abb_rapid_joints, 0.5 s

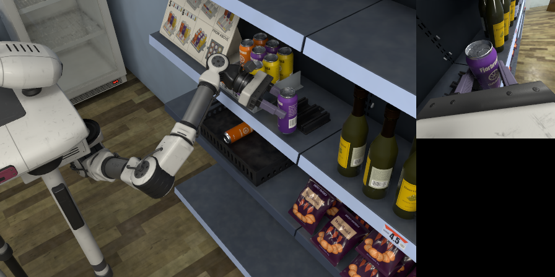R joints 80 108 -65 100 -138 99 72, 731 -388 469, 41 -84 -35, -90 -44 -1, 52. Torso joints 494. Base. Camera 90 -1113 1259, 35 65 -68, 83 -55 -11
MoveAbsJ [80.1,107.6,-64.7,100.1,-138.2,98.7,71.8], vmax, fine, tool0;
g_MoveTo 52.2;
Set_torso [493.6];
Set_base [0.0,0.0,0.0];

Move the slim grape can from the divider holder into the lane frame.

MoveAbsJ [79.9,110.9,-53.1,111.9,-126.8,104.7,71.2], vmax, fine, tool0;
g_MoveTo 42.4;
